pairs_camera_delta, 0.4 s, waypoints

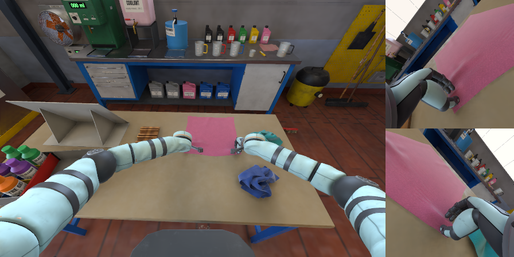R 234 113 770, 0 69 73, 4 -73 69, 19, tips 13 26 103, 18 56 104, 3 58 104. L -26 104 779, 0 68 73, -4 73 -68, 16, tips 13 -27 103, 17 -54 104, 3 -56 104. Base. Head 0 45. Camera 1498, 0 -69 -72

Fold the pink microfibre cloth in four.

R: position x=+0 y=+2 z=+3 grip=-19 thumb thumb_x=+1 thumb_y=+11 thumb_z=-2 index index_x=+0 index_y=-8 index_z=-1 middle middle_x=+0 middle_y=-6 middle_z=+0 | L: position x=+0 y=+2 z=+1 rotation rx=-0.2 ry=+0.0 rz=+0.0 grip=+14 thumb thumb_x=+0 thumb_y=+9 thumb_z=+2 index index_x=+1 index_y=-6 index_z=+1 middle middle_x=+0 middle_y=-3 middle_z=+1 | base forward=+0 left=+0 turn_left=+0.0
